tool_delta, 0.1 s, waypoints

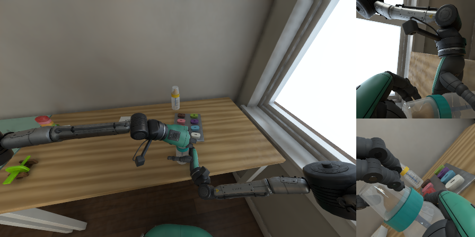R -10 497 331, -86 7 50, 50 -1 87, 96, tips 15 -13 123, 21 105 124, 4 106 126, -13 107 122, -27 103 103. L 20 413 313, 21 79 58, -95 2 32, 39, tips 9 -16 124, 22 -71 125, 5 -70 124, -10 -43 56, -22 -42 51. Base. Head 4 38. Camera 574, 0 67 74, 100 0 0

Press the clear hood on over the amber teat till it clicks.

R498502500500500499500t500500500i500499500m500500500r500500500l499501499 L508502512499503501484t509461488i499518495m500516494r500501500l501500500 B500500499 E498501
